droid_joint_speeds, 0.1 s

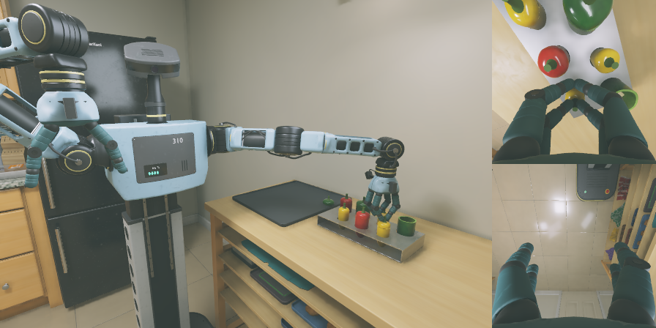R joints -11 133 39 106 -43 95 128, 382 -250 1219, 0 0 -100, 0 100 0, 112, tips 19 -66 131, 19 66 131, -19 66 131, -19 -66 131. L joints 94 14 102 37 77 85 12, 547 544 968, -1 0 -100, 48 88 0, 0, tips 18 7 130, 19 -6 130, -19 -8 132, -19 11 132. Torso joints 710. Base. Camera 906 -276 1330, -78 58 -23, 60 80 -1

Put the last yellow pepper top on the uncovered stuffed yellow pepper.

[0.00, 0.00, 0.00, 0.00, 0.00, 0.00, 0.00, 0.00, 0.000, 0.000, 0.000, 0.000, 0.000, 0.000, 0.000, 0.000, 0.000, 0.000, 0.000, 0.000, -0.01, 0.02, 0.00, -0.04, 0.00, 0.00, 0.02, 0.92, 0.000, 0.046, 0.005, 0.000, -0.055, 0.010, 0.000, -0.061, 0.005, 0.000, 0.045, 0.005, 0.000, 0.000, 0.000, 0.00]
